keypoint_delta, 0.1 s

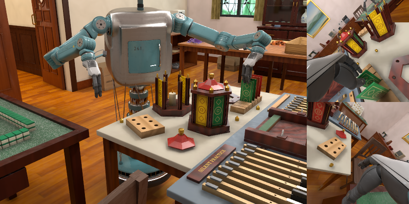R -261 394 1236, 0 100 0, 35 0 -94, 96, tips 15 -12 123, 21 106 124, 4 106 125. L 471 396 1399, 0 100 0, 63 0 78, 17, tips 15 -31 124, 21 -63 126, 4 -62 126. Base. Camera 544, 0 34 94, 100 1 0

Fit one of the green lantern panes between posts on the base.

R500500500 L500515500495500493505500507t500496500i500506500m500506500 B500500500
